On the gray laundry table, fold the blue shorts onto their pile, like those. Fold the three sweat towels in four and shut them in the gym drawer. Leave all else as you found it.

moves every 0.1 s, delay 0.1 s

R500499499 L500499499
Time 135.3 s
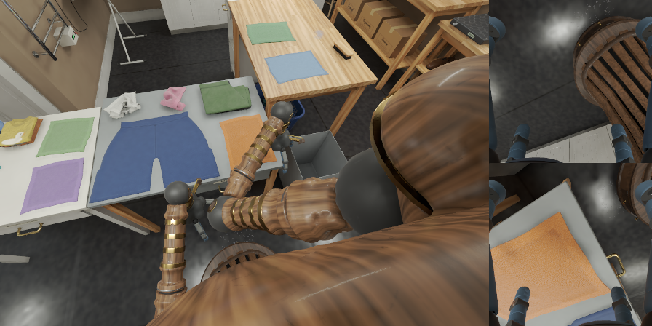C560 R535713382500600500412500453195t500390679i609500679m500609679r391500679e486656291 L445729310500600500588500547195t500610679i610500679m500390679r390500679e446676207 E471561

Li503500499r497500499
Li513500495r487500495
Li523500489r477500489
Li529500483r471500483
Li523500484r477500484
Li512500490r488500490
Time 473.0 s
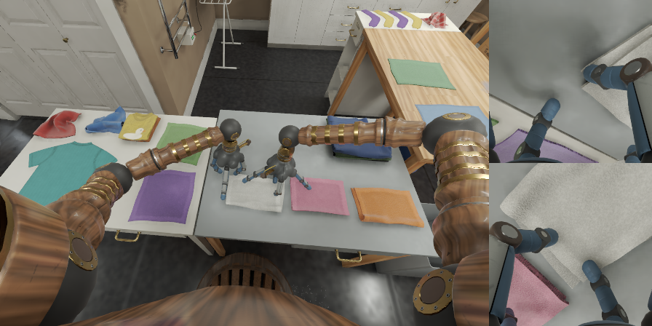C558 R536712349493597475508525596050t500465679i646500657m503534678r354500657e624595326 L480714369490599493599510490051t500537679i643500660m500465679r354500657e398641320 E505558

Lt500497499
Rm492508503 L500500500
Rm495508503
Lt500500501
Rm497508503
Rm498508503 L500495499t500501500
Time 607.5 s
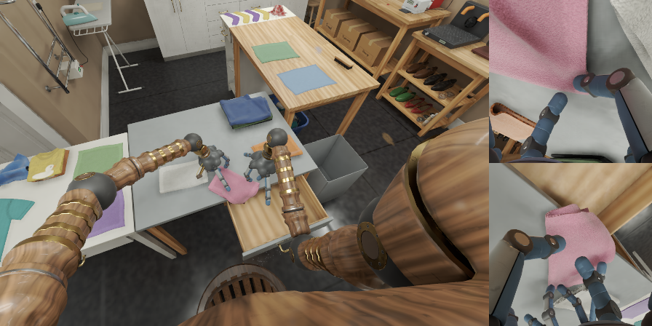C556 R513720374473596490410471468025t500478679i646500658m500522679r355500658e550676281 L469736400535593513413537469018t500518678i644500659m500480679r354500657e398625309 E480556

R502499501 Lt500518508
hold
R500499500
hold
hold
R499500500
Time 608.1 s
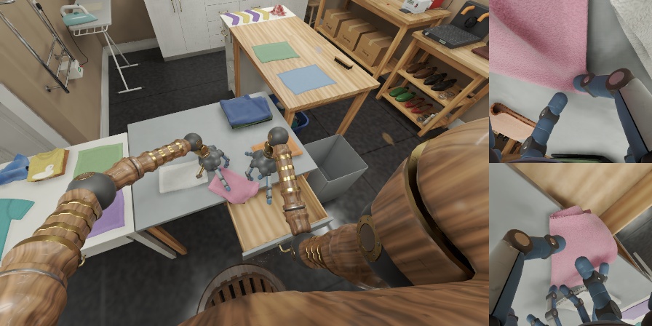C556 R515719375474596490410472468025t500478679i646500658m500522679r355500658e551676282 L469736400535593513413537469018t500518678i644500659m500480679r354500657e398625309 E480556

R496503499 L498506498501499500500
R493506499
R491509498501500499500 L498505499500500500500
R489510498
R489512498
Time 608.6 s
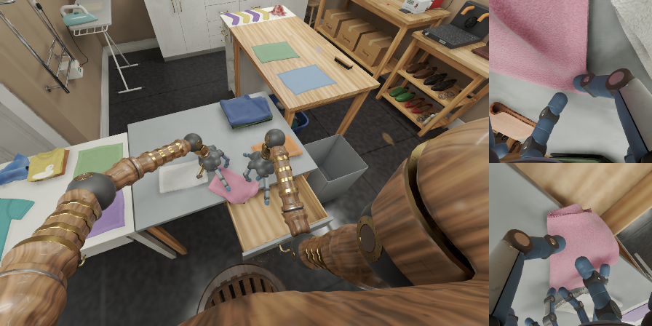C556 R512722375474596491409473468025t500478679i646500658m500522679r355500658e551676281 L469736400535593513413538468018t500518678i644500659m500480679r354500657e398625309 E480556

R490514499 Lt500517507
R492516499
R494516498
R496516498
R497515498
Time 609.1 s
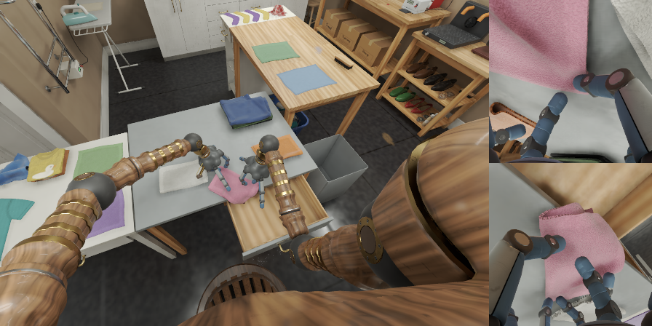C556 R507731374474596491409473468025t500478679i646500658m500522679r355500658e550676280 L469736400535593513413537468018t500518678i644500659m500480679r354500657e398625309 E480556

R498513499
R499510499
R500505499
hold
R499502499t500497502 Lt500517506
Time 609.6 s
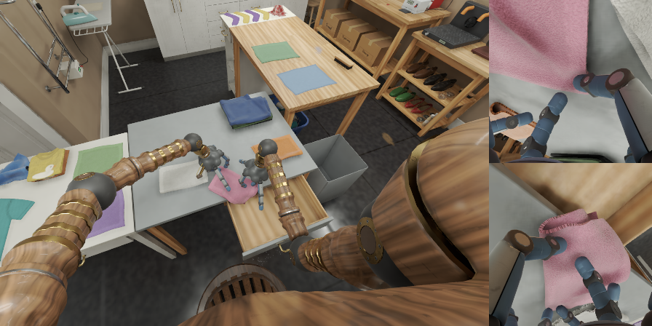C556 R507736374475596491409473468023t500480678i646500658m500522679r355500658e550676280 L469736400535593513413537468018t500518678i644500659m500480679r354500657e398625309 E480556

hold
R499501502t500496502 L497506498
R500501505 L496505498
R500501508t500495503 L495505498
R501501509t500494503 L495504498
R501501510t500493503 L495504499t500517508
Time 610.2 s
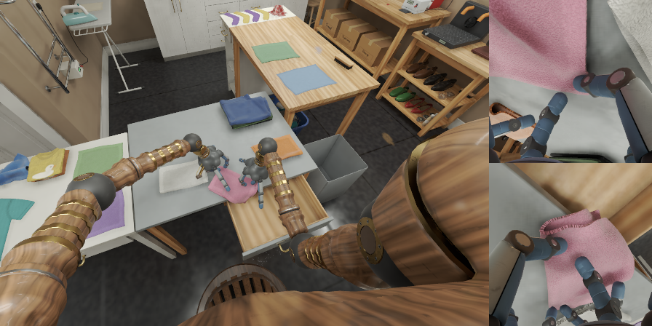C556 R507736377475596491409473468022t500481677i646500658m500522679r355500658e550676283 L468736400535593513413538469018t500518677i644500659m500480679r354500657e397625309 E480556

R501501511t500492504 L495504499
R501501512t500492504 L494504499
R501501513t500492504 L494505499
R500501514t500491504 L494505499t500516507
R500502514 L493504499
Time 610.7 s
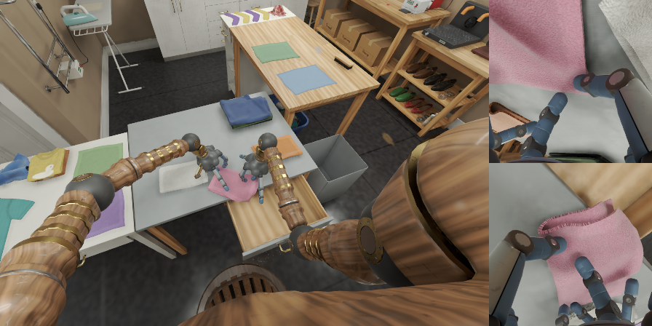C556 R507736383475596491409473468023t500480678i646500658m500522679r355500658e550675288 L467736400535593513413538469018t500518678i644500659m500480679r354500657e397625309 E480556

R499501515t500491504 L493504500
R499501515t500491504 L494504500
R498502515t500491504 L494505499
R498502516t500491504 L494505499
R497502516 L494504499
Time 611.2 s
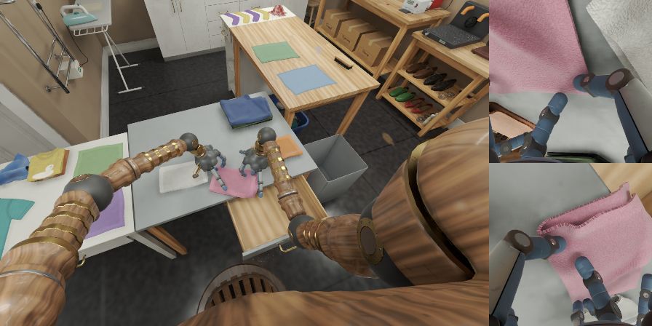C556 R507736392475596491409473468024t500479679i646500658m500522679r355500658e550672298 L464736401535593513413538469018t500518678i644500659m500480679r354500657e396625308 E480556

R497502516 L493504499
R497502516t500491504 L493505500t500516506
R496502516 L494505499
R495502515t500490504 L494504499
R495502514 L494504499
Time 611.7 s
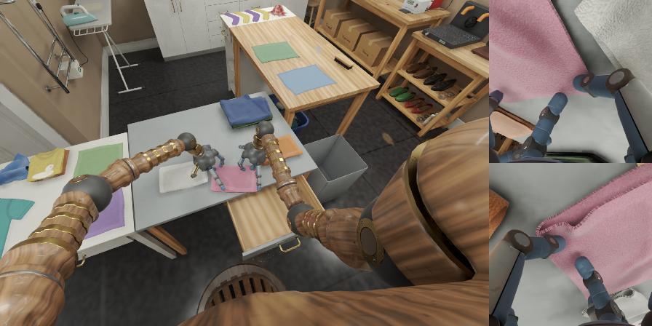C556 R505736400475596491409473468025t500478679i646500658m500522679r355500658e550670305 L462736401535593513413538468018t500518678i644500659m500480679r354500657e396625308 E480556

R494502514 L494504499
R494503513t500491503 L494504499
R495502513 L495504499
R495503511t500492503 L495504499
R495502511 L495504499
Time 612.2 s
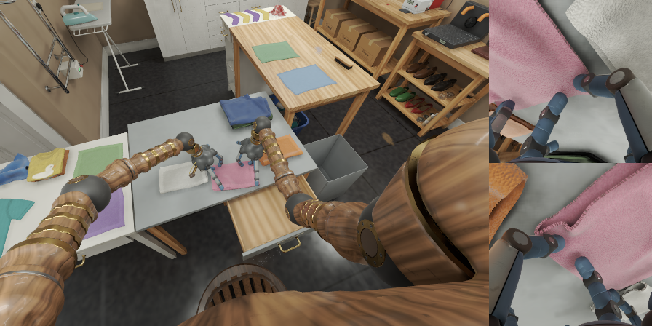C556 R503735408475596491409473468026t500476679i646500658m500522679r355500658e549666313 L460736402535593513413538468019t500519678i644500659m500480679r354500657e395625307 E480556

R494502510 L495504499
R495502509t500493503 L495504499
R495502507 L495505499
Rt500494503
Lt500515507
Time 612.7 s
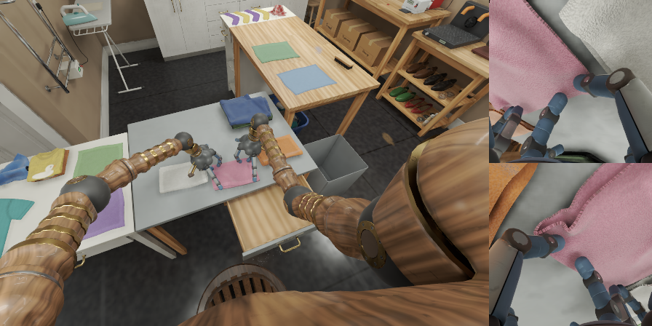C556 R500735412475596491409473468026t500476679i646500658m500522679r355500658e547663318 L459736402535593513413538468018t500519678i644500659m500480679r354500657e395625307 E480556

hold
Rt500495503
L498504498e503499502
R499499500 L498500498
R499495500t500495503 L498496498
R500489500 L497491498
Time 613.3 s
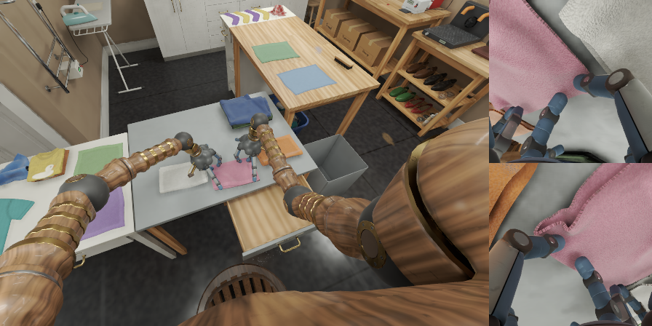C556 R500735412475596491409473468026t500476680i646500658m500522679r355500658e547663318 L459735402535593513413538468020t500520679i644500659m500480679r354500657e394624307 E480556

R500485499t500495501m500502500 L496486497t500511504
R500487497t500491500m500508500 L495484494t500506502
R500490496t500491498m500513500 L494485492501502500500t500499499
R499492496t500489497m500517500 L493485490501503500500t500490496
R499493497t500487498m500518500 L491485489501502500500t500489495e485492495
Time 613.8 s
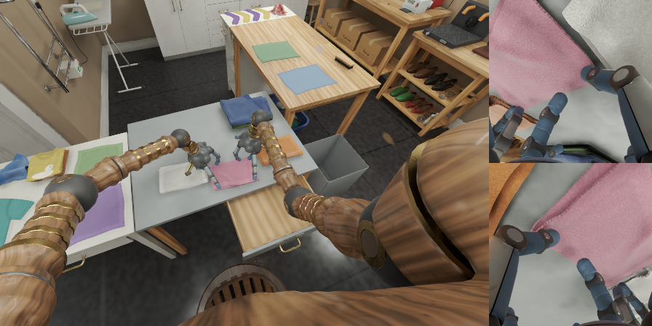C556 R500730411475596491409473468043t500466681i646500658m500529679r355500658e548664317 L457729399535593513412538470031t500532684i644500659m500480679r354500657e388621305 E480556

R498493496500499500500t500485499m500519500 L491484488501502500500t500491496
R498492495t500483500m500519500 L490484486501503500500
R498491494500500499500t500483500m500519500 L489485483501503500500
R498492493t500483500m500519500 L488486481501503499500
R496493492501500498500t500483500m500518500 L487488479501504499500
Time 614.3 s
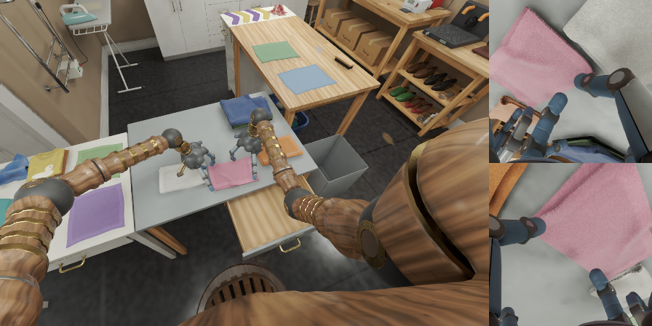C556 R500726410475596491409474467095t500442679i646500658m500557679r355500658e548664316 L452721393535593514411538475020t500520679i644500659m500480679r354500657e376617299 E480556

R495493491501500497500t500484500m500517500 L486490477501504500500e480495485
R495495490501500496500t500489500m500512500 L485491475501504500500e480494484
R494498489502500496500 L486491474501504500500
R493498489502500496500 L487493473501504500500
R494498489501499496500 L487494473501504500500
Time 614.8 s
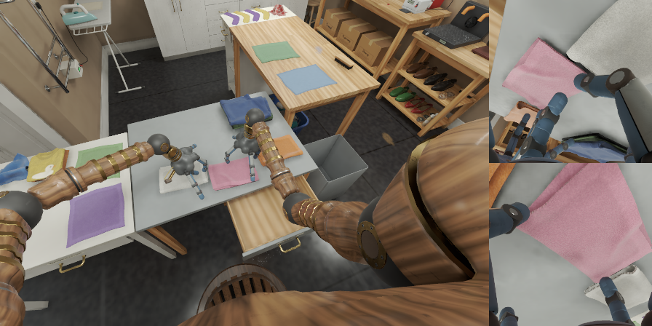C556 R497723405481598494408480467139t500421679i646500658m500579679r355500658e547667311 L444715379537592515409539483020t500520679i644500659m500480679r354500657e361615286 E480556

R494498489501499497500 L487494472501504500500
R493500489501500497500 L488494472501504500500
R493499489501500496500 L488495471501504500500e484495480
R494499490501500496500 L489496471501504500500e485495480
R493499490501500497500 L490496473501504500500e486496480
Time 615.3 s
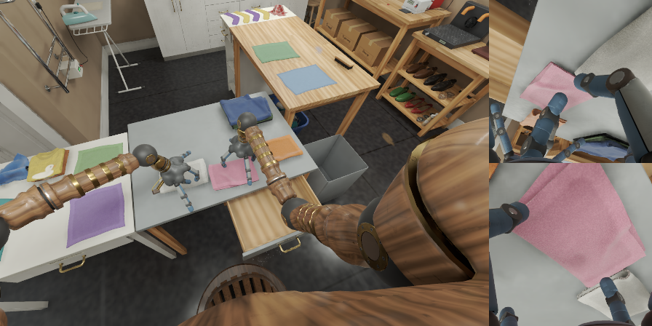C556 R493723399488599496407488466139t500420679i646500658m500580679r355500658e545668308 L436712364537592515408539491020t500520679i644500659m500480679r354500657e351612273 E480556

R494499490501500497500 L491497474501503499500e488497480
R494499491501500497500 L491498474501503500500
R495500491501500497500 L491498475501504500500
R495500491501500497500 L493498476500503500500
R495499492501500497500 L493498478500503500500
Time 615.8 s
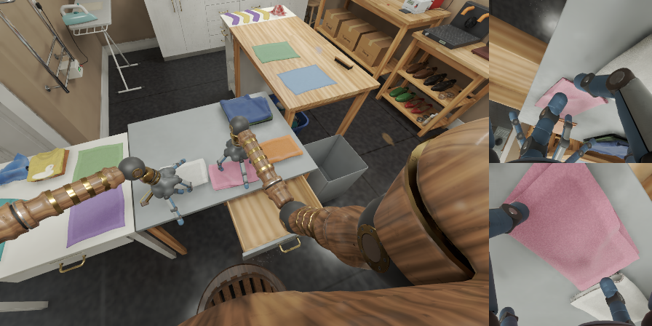C556 R490723395494600498406494466140t500420679i646500658m500580679r355500658e544669305 L431711350539591515408540498020t500520679i644500659m500480679r354500657e344610261 E480556

R496499493501500497500 L494499479501503500500
R496500493501500498500 L495500481501502500500
R496500494501500498500 L495499483501502500500
R498499495 L496499485500502500500
R499499497 L499499491
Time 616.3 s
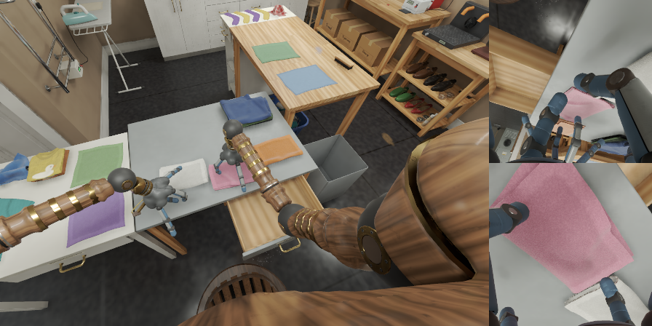C556 R487723392499600500406499466140t500420679i646500658m500580679r355500658e543669304 L428710341539591515408540502020t500520679i644500659m500480679r354500657e341609253 E480556

hold
hold
hold
hold
hold
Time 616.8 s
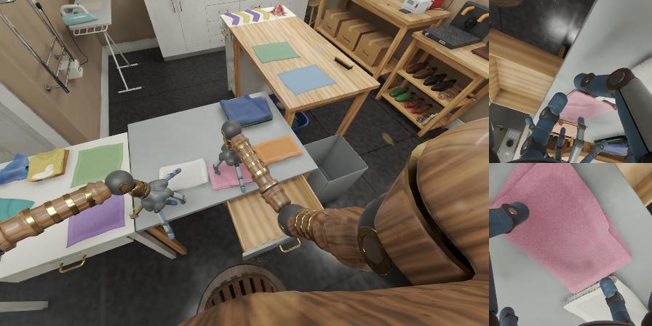C556 R487723391499600500406499466140t500420679i646500658m500580679r355500658e543669304 L427710339540591514408540503020t500520679i644500659m500480679r354500657e340609251 E480556

hold
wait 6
R503499499
hold
hold
hold
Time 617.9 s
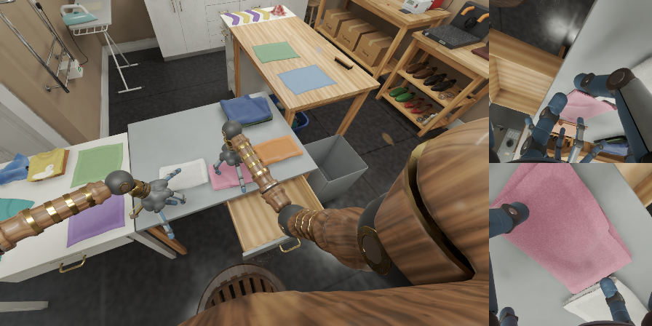C556 R487723391499600500406499466140t500420679i646500658m500580679r355500658e543670304 L427710339540591514408540503020t500520679i644500659m500480679r354500657e340609251 E480556

R499504502
R497509504500502499500
R497513505501503499500
R497516504501503500500
R499518502500503500500
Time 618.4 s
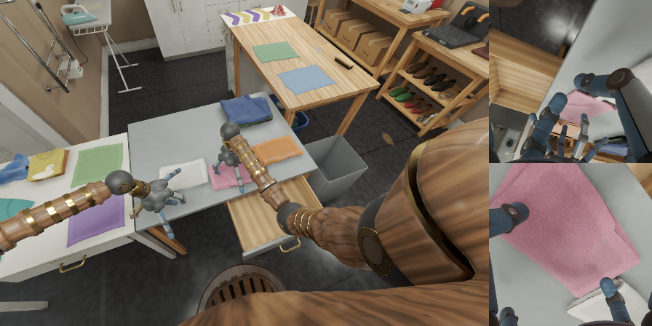C556 R486728393500600500405500469140t500420679i646500658m500580679r355500658e542669305 L427710339540591514408540503020t500520679i644500659m500480679r354500657e340609251 E480556

R500517501500504500500 L502499499
R501515500
R501512499501502500500
R501507499
hold
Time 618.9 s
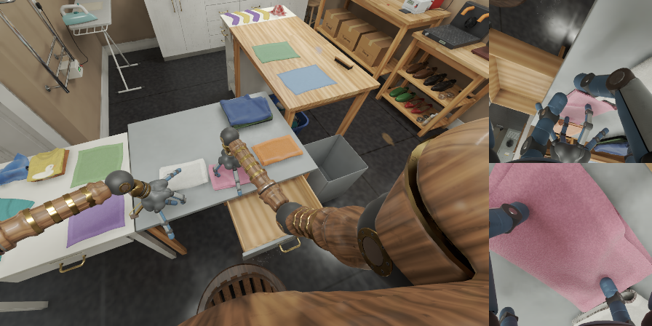C556 R485736394501600500403501474140t500420679i646500658m500580679r355500658e541669305 L427710339540591514408540503020t500520679i644500659m500480679r354500657e340609251 E480556

hold
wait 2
R501501499
R501502499
R501503499
R501503499
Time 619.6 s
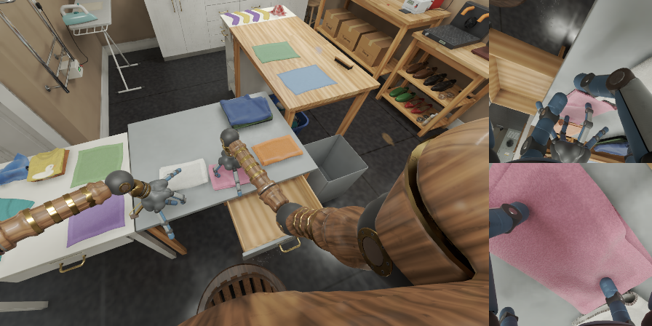C556 R485736394501600500403501474140t500420679i646500658m500580679r355500658e541669305 L427710339540591514408540503020t500520679i644500659m500480679r354500657e340609251 E480556

R502503499
R502504499
hold
Rt500506500m500495500
R501504499
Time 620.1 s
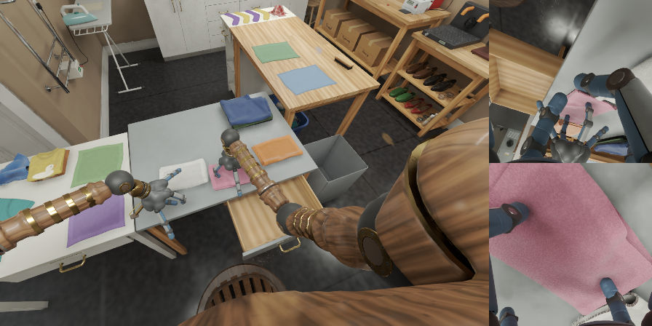C556 R485737394500600501403500474140t500420679i646500658m500580679r355500658e541669305 L427710339540591514408540503020t500520679i644500659m500480679r354500657e340609252 E480556

Rt500505500m500494501
R502503499m500494501
Rt500503500
R502503499t500504500
Rt500505500
hold
Rt500504500
Rt500504500m499499500
Rt500505500
R502504498
Rt500505500
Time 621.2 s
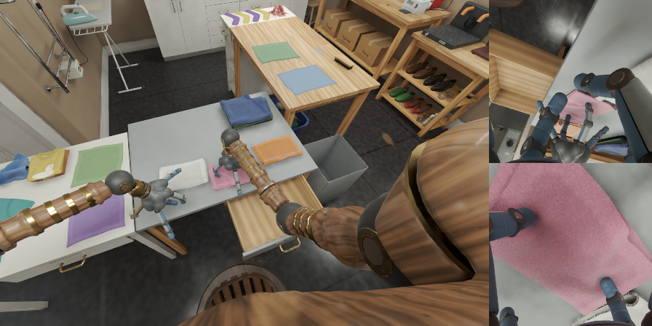C556 R485737394500600501404500474130t500430679i646500658m501579678r355500658e541669305 L427710339540591514408540503020t500520679i644500659m500480679r354500657e340609252 E480556

Rt500505500
hold
Rt500505500
hold
Rt500505500
Rt500505500
hold
Rt500505500
Rt500505500
Rt500505500
Rt500505500
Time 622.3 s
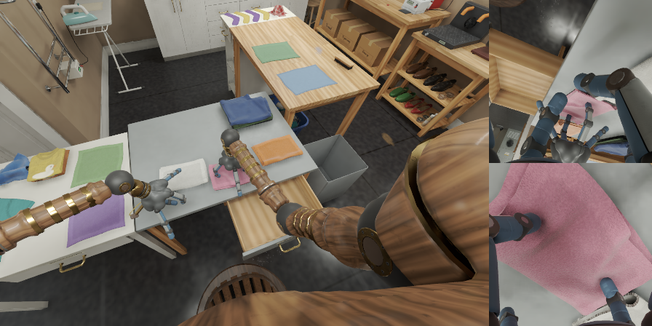C556 R485737394500600501404500474122t500438679i646500658m500579678r355500658e541669305 L427710339540591514408540503020t500520679i644500659m500480679r354500657e340609252 E480556

Rt500505500
Rt500505500
Rt500505500
Rt500505500
Rt500505500
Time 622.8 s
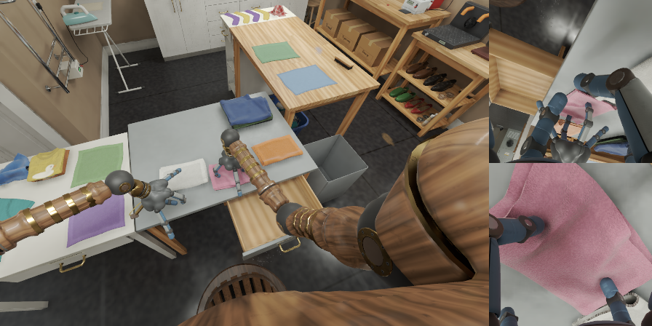C556 R485737394500600501404500474116t500444679i646500658m500579678r355500658e541669305 L427710339540591514408540503020t500520679i644500659m500480679r354500657e340609252 E480556

Rt500505500
Rt500505500
Rt500505500
Rt500505500
Rt500505500
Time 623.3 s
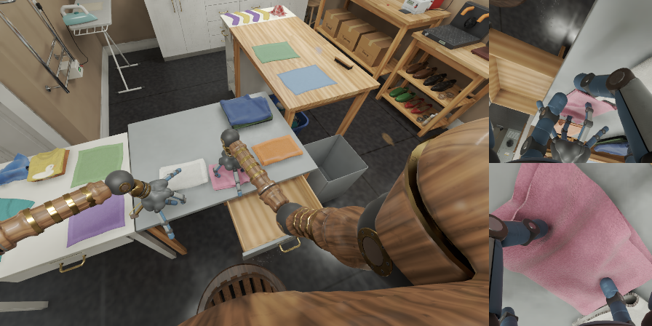C556 R485737394500600501404500474110t500449679i646500658m500579678r355500658e541669305 L427710339540591514408540503020t500520679i644500659m500480679r354500657e340609252 E480556

Rt500505500
Rt500505500
Rt500505500
Rt500505500
Rt500505500
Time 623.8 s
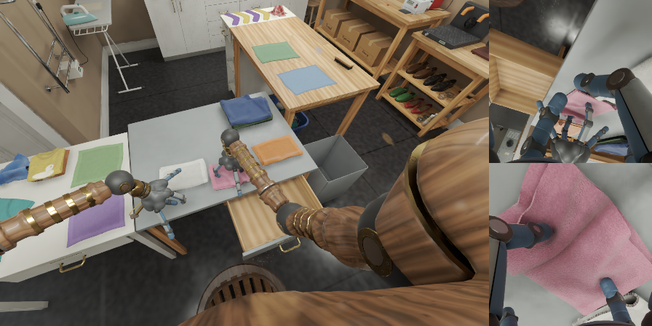C556 R485737394500600501404500474104t500456679i646500658m500579678r355500658e541669305 L427710339540591514408540503020t500520679i644500659m500480679r354500657e340609252 E480556

R501503498t500505500
Rt500505500
R501504499t500505500
Rt500505500
Rt500505500
